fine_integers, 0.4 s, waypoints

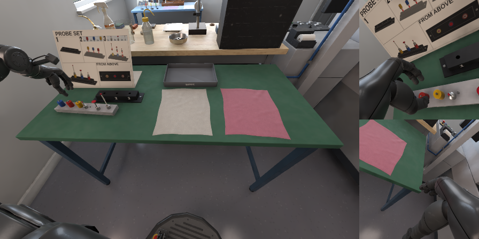R 376 -395 1014, 0 0 -100, 100 0 0, 96, tips 15 -12 123, 21 106 124, 4 106 125, -13 107 122, -28 104 102. L 460 671 939, 0 0 -100, -87 -49 0, 33, tips 15 -23 124, 24 -71 125, 6 -71 125, -10 -40 66, -21 -39 60. Base. Camera 131 25 1295, 62 22 -75, 29 -96 -4
37571,-39457,101440,-22203,-22225,-82,9600,1496,-1204,12306,2111,10565,12424,395,10632,12532,-1254,10668,12163,-2815,10435,10223,45979,67116,93904,27085,-15853,-33,3343,1495,-2260,12424,2360,-7094,12543,649,-7111,12518,-965,-4010,6643,-2118,-3910,5973,0,0,0

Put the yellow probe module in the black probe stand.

37379,-40284,101416,-22215,-22213,-25,9600,1492,-1200,12307,2112,10562,12425,393,10631,12533,-1256,10666,12164,-2816,10434,10224,46076,67109,93322,27125,-15902,26,3367,1511,-2246,12425,2357,-7100,12541,649,-7135,12515,-971,-4084,6604,-2090,-3974,5944,4,1,-1
